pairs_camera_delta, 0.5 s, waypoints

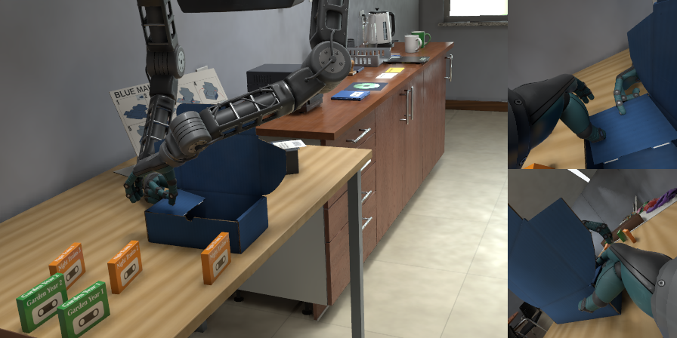R -183 64 1674, 83 27 -49, -53 9 -85, 50, tips 15 2 124, 15 92 125, 7 43 74, -10 40 66. L -232 65 1582, -2 86 50, 94 18 -28, 69, tips 15 -5 124, 21 -89 125, 4 -88 126, -13 -89 121. Base. Camera 644, -7 -95 -31

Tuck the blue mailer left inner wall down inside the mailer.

R: position x=+4 y=+0 z=-1 rotation rx=+0.9 ry=+3.3 rz=+1.1 grip=-3 thumb thumb_x=+0 thumb_y=+0 thumb_z=+0 index index_x=-2 index_y=-5 index_z=+0 middle middle_x=+0 middle_y=+0 middle_z=+0 ring ring_x=+0 ring_y=+0 ring_z=+0 | L: position x=-1 y=+44 z=+12 rotation rx=+0.3 ry=+3.2 rz=+1.0 grip=-19 thumb thumb_x=+0 thumb_y=-10 thumb_z=+0 index index_x=-1 index_y=+10 index_z=+0 middle middle_x=+0 middle_y=+10 middle_z=+0 ring ring_x=+0 ring_y=+10 ring_z=+0 | base forward=+0 left=+0 turn_left=+0.0
